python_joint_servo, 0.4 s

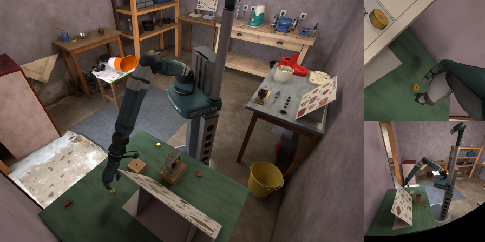R joints -33 52 91 1 -5, 594 363 62, 3 -5 -100, 79 61 -1, 22, tips 15 21 124, 15 72 126, 6 43 74. Torso joints 708. Base. Camera 508 912 883, -33 -67 -67, -91 42 2
arm.servo_j([-0.579, 0.907, 1.585, 0.012, -0.094])
arm.gripper.move(0.022)
arm.move_thumb(0.015, 0.021, 0.124)
arm.move_index(0.015, 0.072, 0.126)
arm.move_middle(0.006, 0.043, 0.074)
torso.move(0.708)
base.move(0.000, 0.000, 0.000)

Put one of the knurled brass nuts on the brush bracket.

arm.servo_j([-0.568, 0.966, 1.507, 0.017, -0.114])
arm.gripper.move(0.021)
arm.move_thumb(0.015, 0.021, 0.125)
arm.move_middle(0.006, 0.043, 0.075)
